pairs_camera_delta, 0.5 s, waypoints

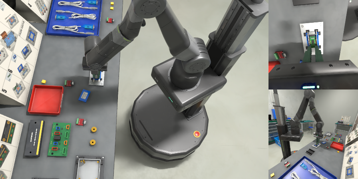R -184 -72 1287, -7 46 88, 100 4 6, 11. Base. Camera 1162, 7 -46 -88

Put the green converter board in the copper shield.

position x=-1 y=+4 z=+8 grip=-10 | base forward=+0 left=+0 turn_left=+0.0
